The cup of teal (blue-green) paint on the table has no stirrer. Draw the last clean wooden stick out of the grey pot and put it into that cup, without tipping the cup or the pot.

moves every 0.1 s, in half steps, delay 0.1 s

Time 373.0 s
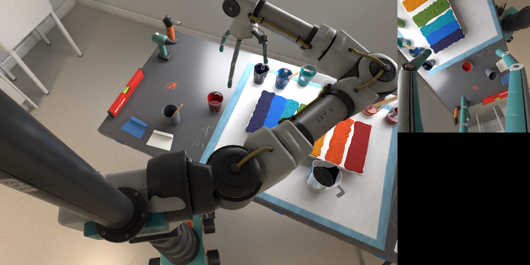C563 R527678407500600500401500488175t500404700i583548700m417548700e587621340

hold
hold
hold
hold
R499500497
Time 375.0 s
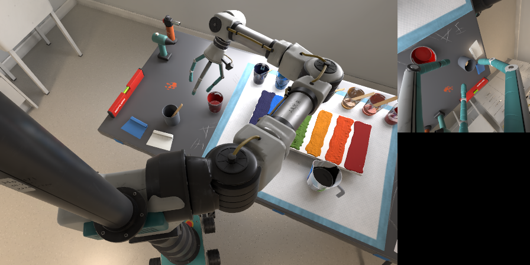C563 R487719415454585473412452497078t500456700i540523700m460523700e571641357

R443568498492500516500t500512500i489494500m511494500
R454556491496500511500t500512500i489494500m511494500
R464542487t500506500i495497500m505497500e480522507
R476528489t500503500i495497500m505497500
R486514491t500505499i495497499m505497499
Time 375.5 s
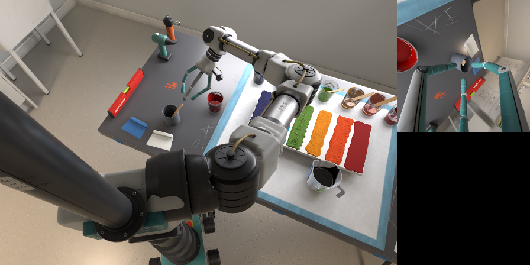C563 R476732414446578468418443500045t500473700i526515700m474515700e562651361

Rt500511497i487493496m513493496
Rt500499500i499500500m501500500
R499498497
hold
hold
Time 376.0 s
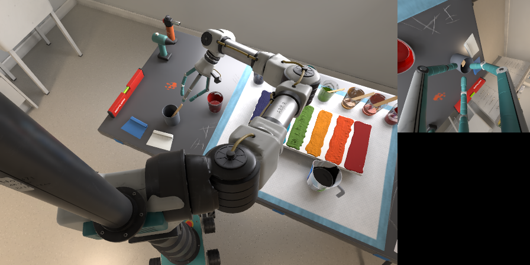C563 R475733413446578469418443500037t500474699i521513699m479513699e562651361

Ri501500500m499500500
hold
R497496497
R496496494
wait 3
R490512492500502500500t500503500i498498500m502498500
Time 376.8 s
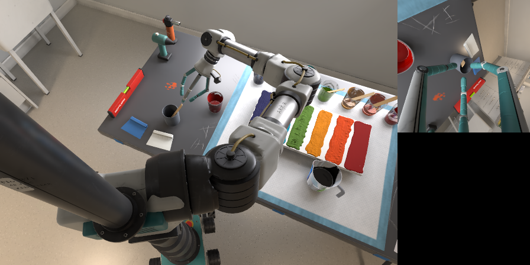C563 R474733413446578469418443500039t500474700i523513700m477513700e562651361

R480526486t500505500i496497500m504497500
R471538481t500505500i496498500m504498500
R468540482t500505500i495498500m505498500
R472534483t500505500i496498500m505498500
R479526488t500505500i496497500m504497500
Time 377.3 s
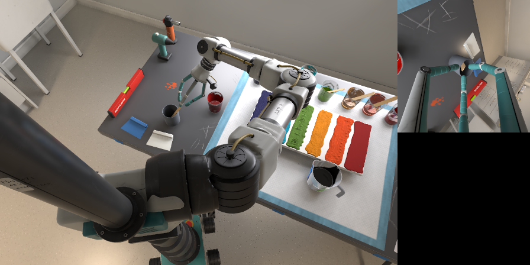C563 R470740410446578469418443501026t500481699i517510700m483510700e560655361

R486516491t500505500i496497500m504497500
R490508492t500505500i496498500m504497500
Rt500505500i496498500m504498500
R497500497t500505500i496498500m504498500
Rt500505500i496498500m504498500
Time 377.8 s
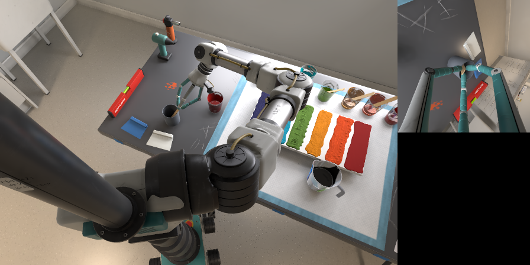C563 R467744409446578469418443501010t500490699i511506700m490506700e559657361

Rt500505500i496498500m504498500
Rt500501500i496497500m505497500
Ri495497500m500499500
Rt500500499i495496499
Rt500509497i494495496m508495496
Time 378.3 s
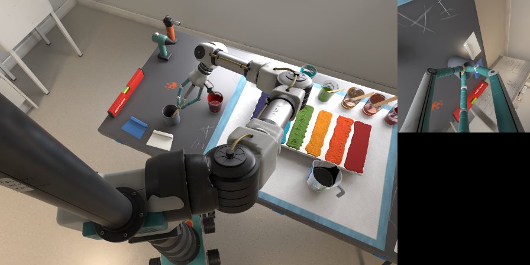C563 R467744409446578469418443501002t500492700i505504700m493504700e559657361

Rt500515495i486491493m517490493
Rt500519493i481488490m522487490
Rt500517493i480487489m519487490
Ri481488490m519487490
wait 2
R500488500
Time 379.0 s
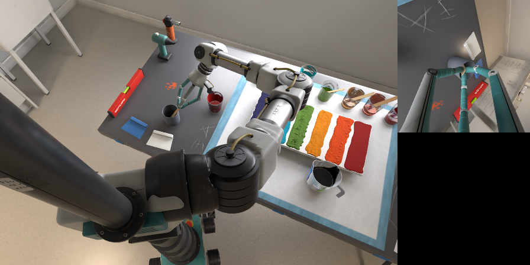C563 R467744409446578469418443501000t500495699i504504699m496504699e559657361

R504476501
R511454506
R517434511e516466502
R520414514501498496500
R522402515504494495500
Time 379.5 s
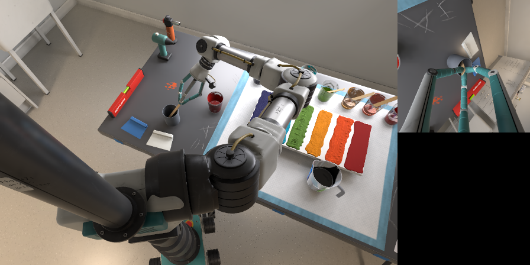C563 R470735411446578470418443501000t500495699i504504699m496504699e561654361

R521392512507488492500
R525386514512482490500
R536386513516476487500e509440510
R549394516519470484500e507438509
R576420520522468482500e515446499
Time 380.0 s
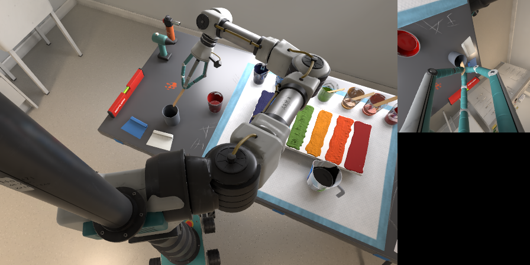C563 R477712414456585471415450486000t500495699i504504699m496504699e564642362

R596448523522468481500
R609470524520468480500
R615480524520468482500
R616484522522468482500
R618486521522470481500
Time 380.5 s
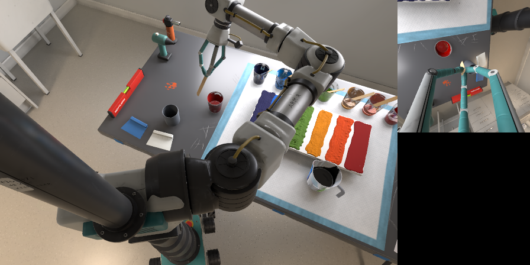C563 R501703421475594477416467457000t500495699i504504699m496504699e569633360

R617488518522470481500e535484470
R618488517522470481500e539482465
R618490517522468482500e541486460
R618490515522468482500e538492461
R619492513522470481500e540494455
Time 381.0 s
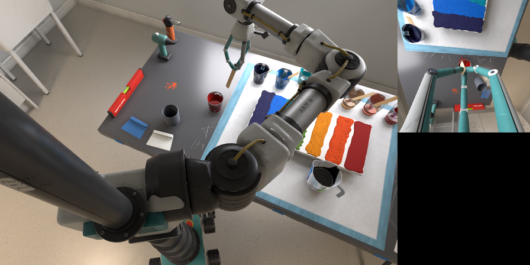C563 R530701426492599490426487434000t500495699i504504699m496504699e578630352

R617494512522470481500e542492450
R618496510522470481500
R619496508522470482500
R621498509520472482500
R621500507520472482500
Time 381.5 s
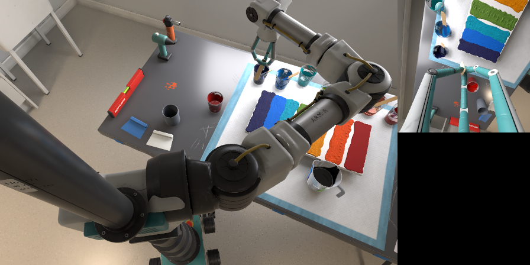C563 R558701430506600506443509418000t500495699i504504699m496504699e587628341

R621500509522470482500
R621502507522470482500
R622504505522472482500
R622504505522472482500
R622504505522472482500
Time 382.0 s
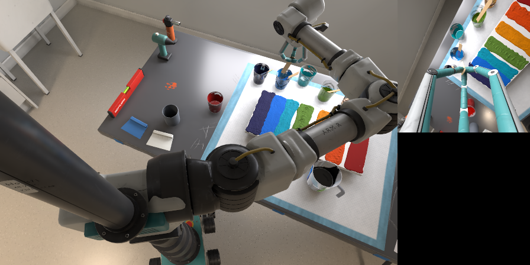C563 R587702434516596524465528411000t500495699i504504699m496504699e595629327

R621504507521472484500
R621506507519474484500
R616506505519474484500
R595504504516480487500
R568502500512484490500
